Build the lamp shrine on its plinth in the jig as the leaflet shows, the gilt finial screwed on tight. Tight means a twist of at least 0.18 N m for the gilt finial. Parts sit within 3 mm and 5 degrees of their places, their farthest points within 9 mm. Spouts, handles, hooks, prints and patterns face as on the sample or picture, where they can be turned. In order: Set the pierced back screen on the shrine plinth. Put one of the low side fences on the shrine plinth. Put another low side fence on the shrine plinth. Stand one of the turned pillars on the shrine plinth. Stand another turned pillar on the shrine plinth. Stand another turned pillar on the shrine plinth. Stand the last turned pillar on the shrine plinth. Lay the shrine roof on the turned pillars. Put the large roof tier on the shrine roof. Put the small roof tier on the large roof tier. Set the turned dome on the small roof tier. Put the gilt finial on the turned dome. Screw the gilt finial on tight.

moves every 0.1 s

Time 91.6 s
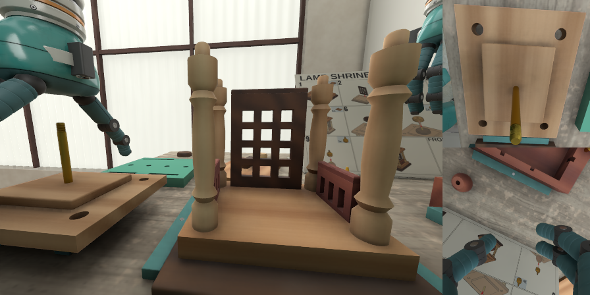C508 R590488320500600500407500464045t500468645i512530646m488530646e632444260 L455511298499600500512501599126t500592634i512409636m488410637e385444276

L500521500t500498501i500499499m500500499
L500513500t500488506i500507503m500508504
L500505500t500495503i500504503m500503503
Lt500491505i500509505m500507504
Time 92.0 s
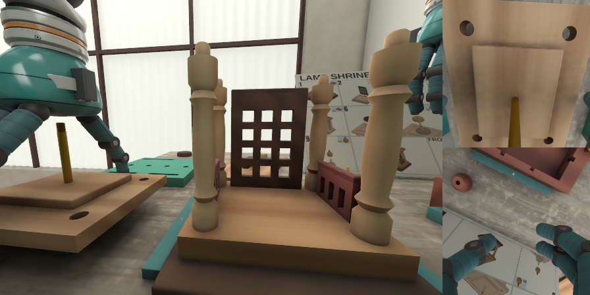C508 R590488320500600500407500464045t500468645i512530646m488530646e632444260 L455516298500600500513500599126t500583640i512415640m488416640e385447277

Lt500482507i500516507m500514506
Lt500501501i500502502m500502502
Lt500504499i500500501m500500501
Lt500502499i500514505m500514505
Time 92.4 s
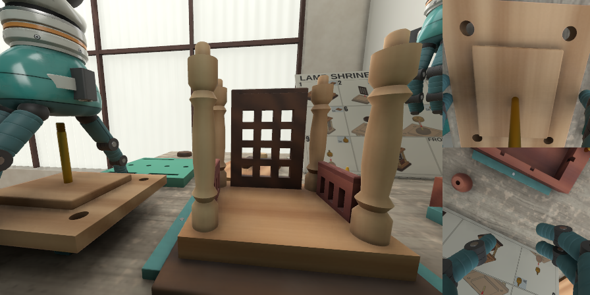C508 R590488320500600500407500464045t500468645i512530646m488530646e632444260 L455516298500600500513500599126t500581642i512421643m488421643e385447277

Lt500485505i500527507m500527507
Lt500471508i500535507m500535507
Lt500468508i500530505m500530505
Lt500463509i500531503m500531503
